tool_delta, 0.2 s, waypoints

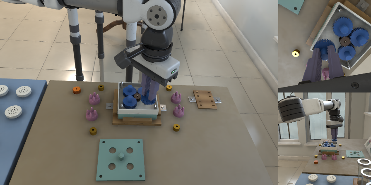R 58 393 410, 1 100 1, -73 0 69, 13. Base. Camera 489, 6 69 72, 100 -8 0

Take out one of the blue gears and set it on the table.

R515458493500500500496 B500500500
